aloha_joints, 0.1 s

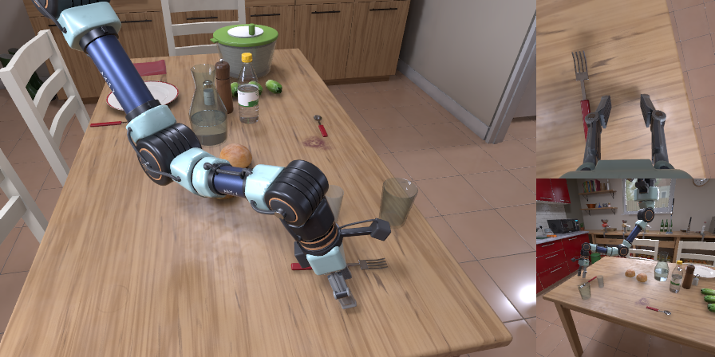R joints 51 33 76 15 -89 144, 424 -424 790, 40 -9 -91, -21 -98 0, 47. Torso joints 498. Base. Camera 216 -806 1344, 15 78 -60, 98 -18 0
[0.883, 0.573, 1.319, 0.256, -1.557, 2.513, 0.49, 0.498, 0.000, 0.000, 0.000]

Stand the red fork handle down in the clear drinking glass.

[0.840, 0.563, 1.381, 0.265, -1.613, 2.502, 0.49, 0.498, 0.000, 0.000, 0.000]
